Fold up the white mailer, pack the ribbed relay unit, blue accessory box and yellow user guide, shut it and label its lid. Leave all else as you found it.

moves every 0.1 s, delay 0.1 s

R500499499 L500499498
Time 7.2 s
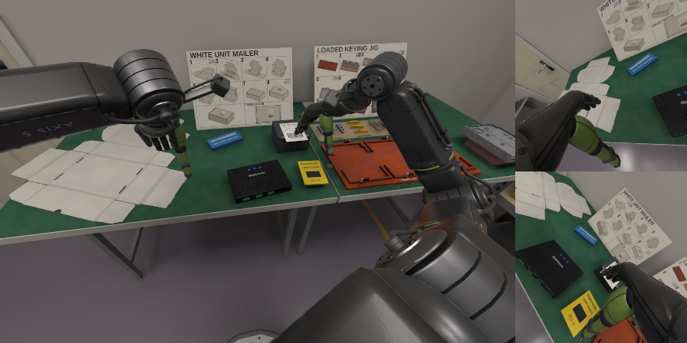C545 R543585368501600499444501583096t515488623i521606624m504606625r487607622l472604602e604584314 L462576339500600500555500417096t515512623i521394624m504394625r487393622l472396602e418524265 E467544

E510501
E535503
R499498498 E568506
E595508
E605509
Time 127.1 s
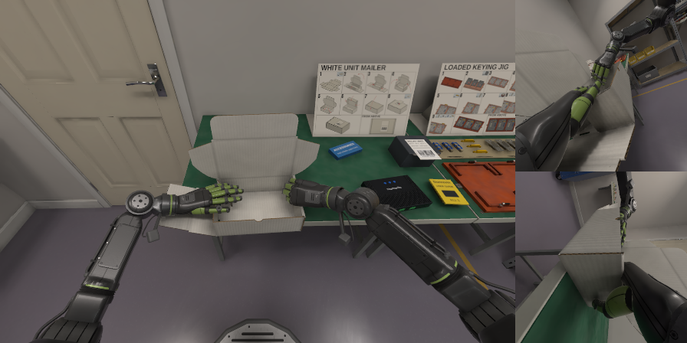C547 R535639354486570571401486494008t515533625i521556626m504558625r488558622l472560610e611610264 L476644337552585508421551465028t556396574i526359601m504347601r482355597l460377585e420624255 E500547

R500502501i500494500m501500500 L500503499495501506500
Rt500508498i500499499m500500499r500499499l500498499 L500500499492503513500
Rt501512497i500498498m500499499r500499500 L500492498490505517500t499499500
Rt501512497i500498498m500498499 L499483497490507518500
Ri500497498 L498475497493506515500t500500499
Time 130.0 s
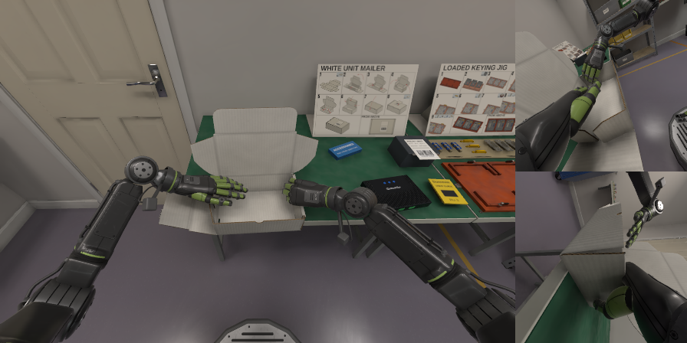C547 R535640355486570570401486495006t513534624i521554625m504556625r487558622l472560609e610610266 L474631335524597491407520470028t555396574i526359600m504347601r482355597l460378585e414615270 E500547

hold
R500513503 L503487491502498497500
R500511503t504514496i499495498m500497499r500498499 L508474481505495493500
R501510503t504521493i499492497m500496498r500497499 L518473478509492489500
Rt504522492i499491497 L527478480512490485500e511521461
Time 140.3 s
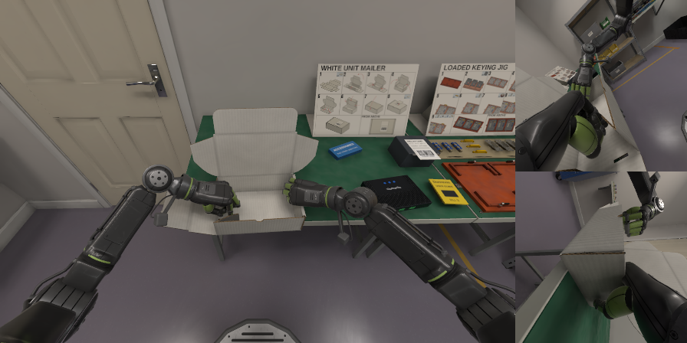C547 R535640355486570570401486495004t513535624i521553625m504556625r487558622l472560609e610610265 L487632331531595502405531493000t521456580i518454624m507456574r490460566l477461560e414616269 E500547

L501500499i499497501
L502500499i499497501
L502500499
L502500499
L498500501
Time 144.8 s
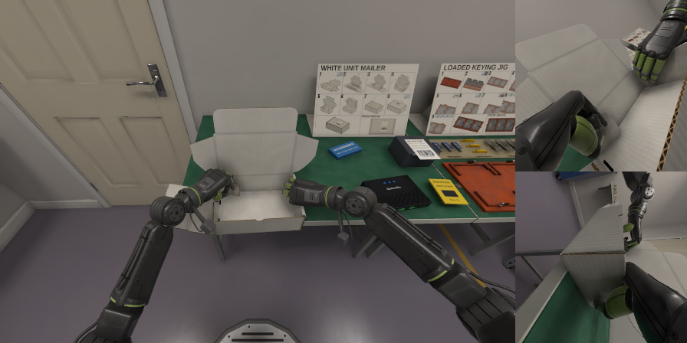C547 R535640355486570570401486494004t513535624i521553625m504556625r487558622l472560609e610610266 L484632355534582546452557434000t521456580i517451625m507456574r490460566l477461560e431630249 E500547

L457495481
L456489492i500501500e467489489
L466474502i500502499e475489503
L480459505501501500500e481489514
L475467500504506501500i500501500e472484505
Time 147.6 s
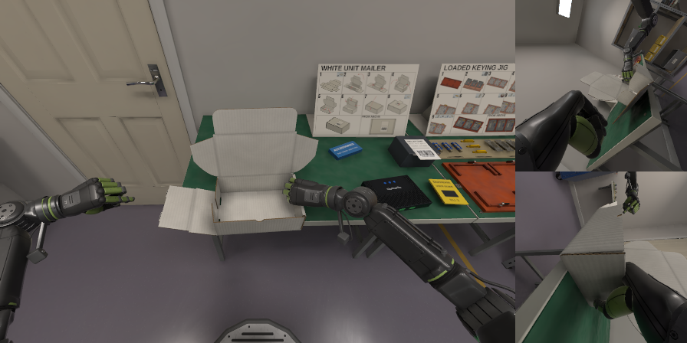C547 R536640355487570570401486495004t513535624i521553625m504556625r487558622l472560609e611610266 L415622336554565554426567494000t520457593i516442627m506457583r490461570l478462561e398611245 E500547

Lt496548522i502462497m499446534r496437547l494453545
Lt498535504i503482497m500459513r497436526l492435523
Lt499517497i504488497m500479501r500460504l497453502
Li503493498m500488499r501487498l499477493
Lr501496499l501492497
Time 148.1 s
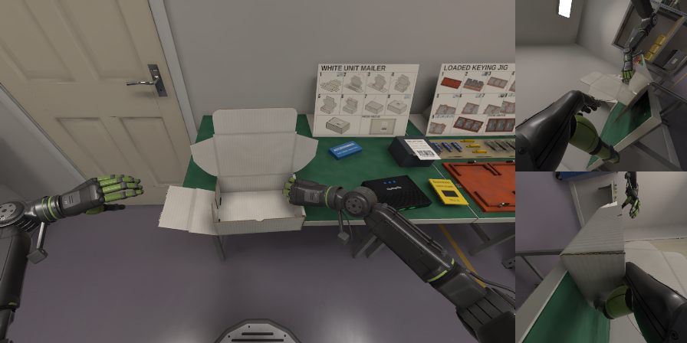C547 R536640355487570570401486495004t513535624i521553625m504556625r487558622l472560609e611610266 L415622336554565554426567494096t515510623i520397625m504400625r487396622l472402605e398611245 E500547

hold
Lm500499500l500498499
hold
Lt500496501i500502500m500503500r500502500l500501501
L503501502t500482501i500512501m500513500r500512500l500508505
L505503503t500483501i500515501m500513500
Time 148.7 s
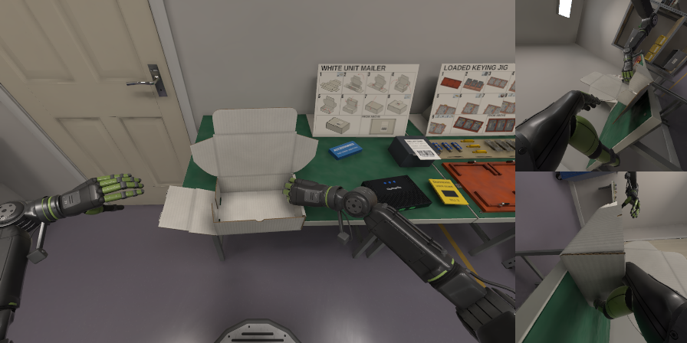C547 R536640355487570570401486495004t513535624i521553625m504556625r487558622l472560609e611610266 L415622336554565554426567494092t515506624i521399625m504399625r488398622l472398604e398612245 E500547

L506504503t500486500i500513500m500513500r500511500l500508504
L507505503t500493500i500512500m500513500r500511500l501506503
L507505503t500495500i500501500m500501500l501508503
L506504502t500488500i500504500m500501500r500508500l500509502
L506504502t500498500i500501500m500501500l500506501
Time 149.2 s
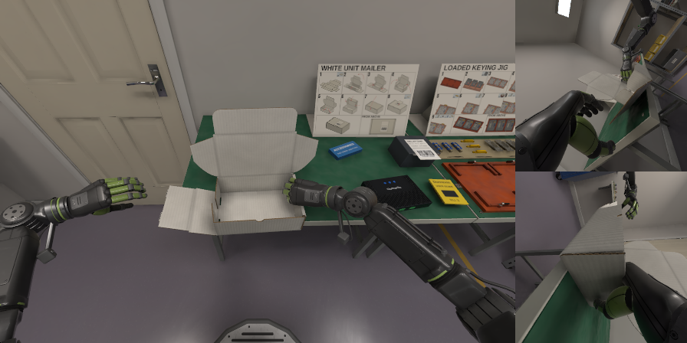C547 R536640355487570570401486495004t513535624i521553625m504556625r487558622l472560609e611610266 L418624337554565554426567494061t515488624i521414625m504412625r488415622l473412609e400613245 E500547

L507505503t500493500i500506500m500505500
L507504503t500504500i500502500m500505500
L506504503t500503500
L506504503500500499500
L507504503
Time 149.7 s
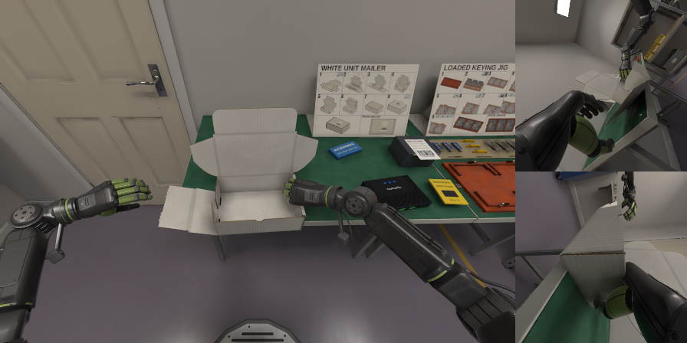C547 R536640355487570570401486495004t513535624i521553625m504556625r487558622l472560609e611610266 L421627338554564554426567494056t515488624i521418625m504417625r488417622l472415609e402615246 E500547

L507504503
L507505502
L506505502
L506504503
L506505503
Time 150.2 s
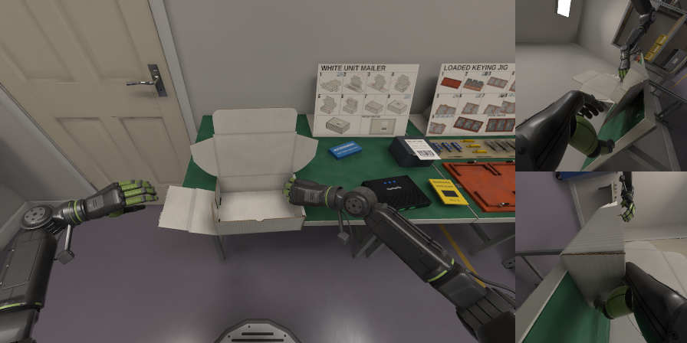C547 R536640355487570570401486495004t513535624i521553625m504556625r487558622l472560609e611610266 L424629339554564554426567494056t515488624i521417625m504417625r488417622l472415609e404616246 E500547

L507508503
L510513502
L515517502t500503500i500498500m500498500r500498500l500498500
L518511502500499499500t500505500i500495500m500495500r500495500
L520498503500499497500i500496500
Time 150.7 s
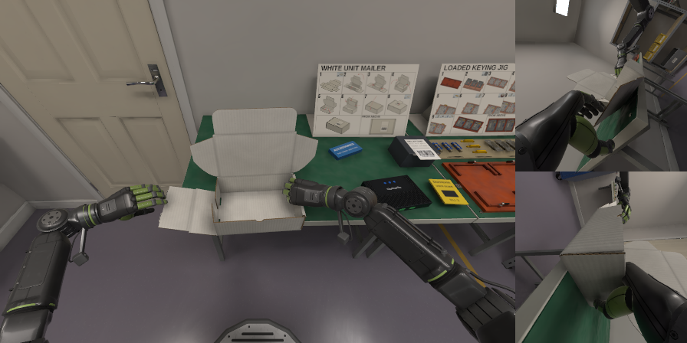C547 R536640355487570570401486495004t513535624i521553625m504556625r487558622l472560609e611610266 L430636340555563555427568494061t515491624i521415625m504415625r488415622l472413609e408619246 E500547

L520487502500500495500l500498500e504503497
L519482502501501494500t500502500i500499500l500497499
L521481502501500494500t500504500i500496500m500496500r500496500l500496499
L525481503500500494500t500502500i500498500m500498500r500498500l500498499
L529482503500500494500t500505500i500495500m500495500r500495500l500494498
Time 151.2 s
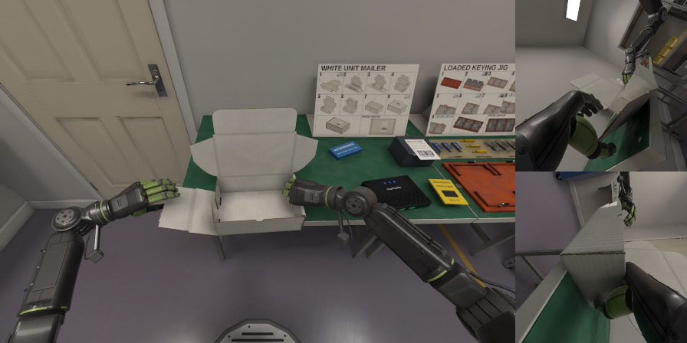C547 R536640355487570570401486495004t513535624i521553625m504556625r487558622l472560609e610610266 L442627341561557555434575494070t515496624i521411625m504410625r488410622l472410609e411621245 E500547

L532484503501500495500t500502500i500498500m500498500r500498500l500497499
L535488503500500496500t500504500i500496500m500496500r500496500l500496499
L536491504500500496500t500503500
L537495504501499497500
L539499503501499498500
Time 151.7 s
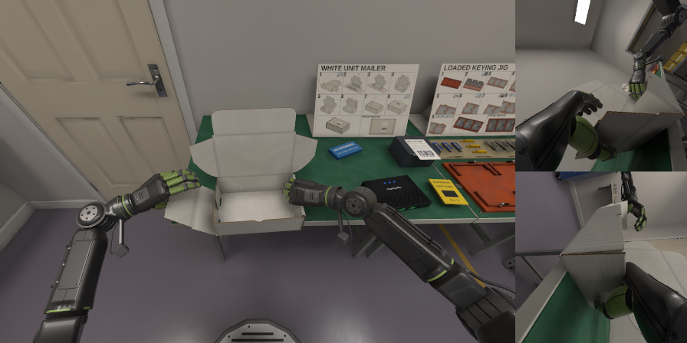C547 R536640355487570570401487495004t513535624i521553625m504556625r487558622l472560609e611610266 L460620342565552556440580495080t514501624i521406625m504406625r488405622l472406607e419626245 E500547

L536502503502497502500t501501500
L532505503503496506500t501497500i500502500m500503500r500501500l500501501
L528511503504495511500t501494501m500501500r500506500l500504501
L528521504505494516500t500487501i500505500m500503500r500503500l500501500
L523521506507493519500t500481500i500509501m500505500l500499500
